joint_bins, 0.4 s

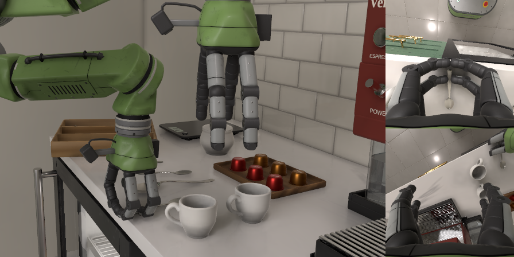R joints 24 13 90 12 116 153 25, 526 -400 212, 0 0 -100, 39 92 0, 126, tips 18 -74 147, 18 74 147, -18 74 147, -18 -74 147. L joints -41 31 25 39 43 -121 -3, 487 -172 -1, -5 0 -100, -8 100 0, 0, tips 18 7 130, 18 -6 130, -18 -10 130, -18 10 130. Torso joints 785. Camera 219 -867 340, 48 85 -24, 87 -48 2

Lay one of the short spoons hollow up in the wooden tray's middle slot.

128 126 127 130 129 127 129 255 128 128 128 128 128 128 128 128 128 128 128 128 135 115 166 133 170 69 155 0 128 128 128 128 128 128 128 128 128 128 128 128 131
